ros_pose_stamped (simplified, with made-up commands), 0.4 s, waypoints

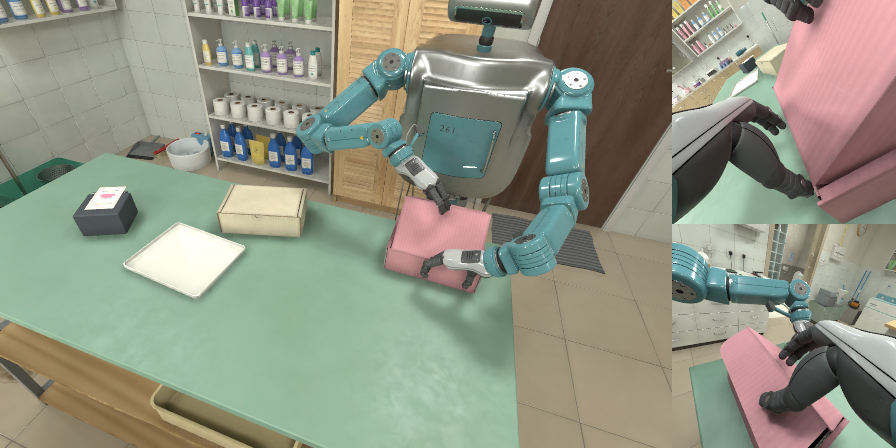R 402 -27 948, -17 49 -85, 81 56 16, 55, tips 16 11 124, 21 81 125, 4 81 125. L 541 34 828, -20 -15 -97, -2 99 -14, 84, tips 15 3 124, 21 -96 125, 4 -96 125. Base. Camera 1192 -54 1465, -74 -23 -63, -32 95 3
right_pose: {position: {x: 0.4018, y: -0.0275, z: 0.9484}, orientation: {x: -0.427, y: -0.862, z: -0.191, w: 0.193}}
right_gripper: {position: 0.0552}
right_thumb: {thumb_x: 0.0160, thumb_y: 0.0110, thumb_z: 0.1244}
right_index: {index_x: 0.0208, index_y: 0.0813, index_z: 0.1252}
right_middle: {middle_x: 0.0042, middle_y: 0.0811, middle_z: 0.1252}
left_pose: {position: {x: 0.5410, y: 0.0345, z: 0.8283}, orientation: {x: 0.004, y: -0.992, z: 0.073, w: 0.102}}
left_gripper: {position: 0.0836}
left_thumb: {thumb_x: 0.0148, thumb_y: 0.0025, thumb_z: 0.1244}
left_index: {index_x: 0.0206, index_y: -0.0961, index_z: 0.1253}
left_middle: {middle_x: 0.0041, middle_y: -0.0962, middle_z: 0.1249}
base: {forward: 0.0000, left: 0.0000, turn_left: 0.000}

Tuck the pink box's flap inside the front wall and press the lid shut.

right_pose: {position: {x: 0.4025, y: -0.0309, z: 0.9417}, orientation: {x: -0.414, y: -0.861, z: -0.255, w: 0.152}}
right_gripper: {position: 0.0525}
right_thumb: {thumb_x: 0.0140, thumb_y: 0.0140, thumb_z: 0.1244}
right_index: {index_x: 0.0208, index_y: 0.0815, index_z: 0.1252}
right_middle: {middle_x: 0.0041, middle_y: 0.0809, middle_z: 0.1252}
left_pose: {position: {x: 0.5411, y: 0.0344, z: 0.8285}, orientation: {x: 0.004, y: -0.992, z: 0.073, w: 0.102}}
left_gripper: {position: 0.0840}
left_thumb: {thumb_x: 0.0149, thumb_y: 0.0021, thumb_z: 0.1244}
left_index: {index_x: 0.0206, index_y: -0.0960, index_z: 0.1253}
left_middle: {middle_x: 0.0041, middle_y: -0.0963, middle_z: 0.1249}
